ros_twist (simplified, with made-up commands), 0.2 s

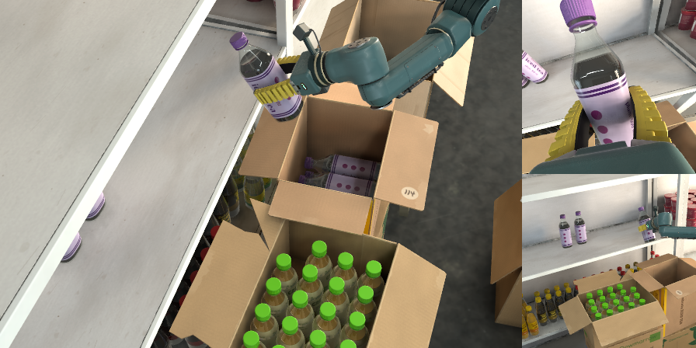R 334 232 1111, 86 2 -51, 3 -100 2, 61. Base. Camera -78 1123 2057, 27 -55 -79, -92 -39 -5

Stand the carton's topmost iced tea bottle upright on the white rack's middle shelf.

twist: {linear: {x: 0.168, y: 0.069, z: 0.069}, angular: {x: 0.03, y: -0.74, z: -0.01}}
gripper: {position: 0.052}
cmd_vel: {linear: {x: 0.000, y: 0.000}, angular: {z: 0.00}}
